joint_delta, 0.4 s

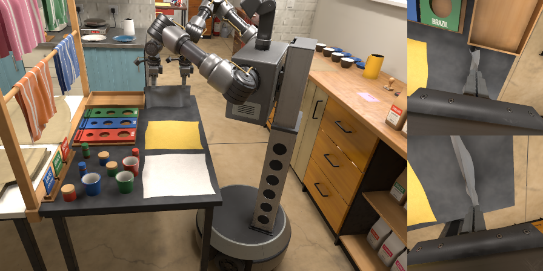R joints 127 6 -121 117 -54 20 -11, 446 -78 123, 6 -4 -100, 48 -87 6, 2. L joints 116 -6 -120 74 -62 30 21, 584 1 122, 6 -3 -100, 48 -87 5, 2. Torso joints 627. Base. Camera -166 1258 722, 29 -80 -52, -93 -37 5

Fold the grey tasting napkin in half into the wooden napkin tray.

R533459500466467493500499 L517543516525530442495499 B500500500
